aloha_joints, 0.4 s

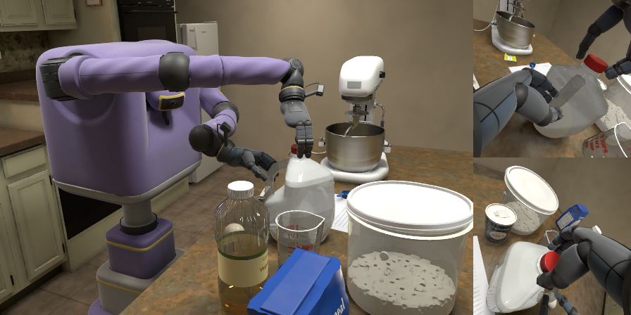R joints 96 -4 -100 44 -114 99 -70, 620 -92 1151, 0 1 -100, 44 -90 0, 50, tips 17 7 106, 26 73 107, 7 73 107. L joints 56 -12 -80 73 -9 -97 167, 533 -101 1071, 77 -40 -50, -38 -91 16, 20, tips 17 -23 105, 26 -59 106, 7 -59 106. Torso joints 474. Camera 890 -1024 1451, -41 85 -32, 91 42 -3
[0.980, -0.206, -1.400, 1.281, -0.165, -1.695, 2.916, 0.25, 0.017, -0.023, 0.105, 0.026, -0.059, 0.106, 0.007, -0.059, 0.106, 1.678, -0.066, -1.743, 0.776, -1.995, 1.731, -1.217, 0.61, 0.017, 0.007, 0.106, 0.026, 0.073, 0.107, 0.007, 0.073, 0.107, 0.474]

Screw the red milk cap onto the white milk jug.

[0.980, -0.206, -1.401, 1.280, -0.166, -1.694, 2.916, 0.06, 0.019, -0.040, 0.100, 0.026, -0.045, 0.101, 0.007, -0.051, 0.104, 1.686, 0.177, -1.701, 1.188, -2.101, 1.512, -1.504, 0.60, 0.017, 0.007, 0.106, 0.026, 0.073, 0.106, 0.007, 0.073, 0.107, 0.474]
